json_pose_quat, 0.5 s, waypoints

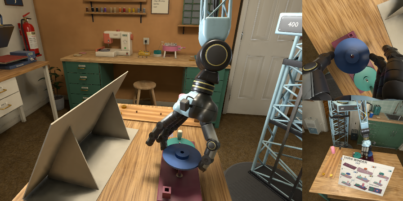R 723 37 110, 38 15 -91, 39 -92 1, 102, tips 0 -65 176, 30 95 176, 0 60 178, -30 102 174. Camera 1010 379 463, -43 -81 -40, -89 46 2
{"arm": {"position": [0.723, 0.037, 0.110], "rotation": [0.035, -0.959, -0.195, -0.203], "gripper": 0.102, "thumb": [0.000, -0.065, 0.176], "index": [0.030, 0.095, 0.176], "middle": [0.000, 0.060, 0.178], "ring": [-0.030, 0.102, 0.174]}}

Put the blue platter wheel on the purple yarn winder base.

{"arm": {"position": [0.722, 0.034, 0.105], "rotation": [0.031, -0.959, -0.196, -0.202], "gripper": 0.088, "thumb": [0.000, -0.049, 0.176], "middle": [0.000, 0.036, 0.176], "ring": [-0.030, 0.108, 0.170]}}
